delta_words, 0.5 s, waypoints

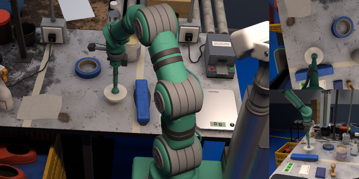R -34 1285 1253, -1 100 5, -2 -5 100, 0. Camera 2133, 2 71 70, 100 -3 0

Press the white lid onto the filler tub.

R right 17 up 66 away 91 tipaway 0
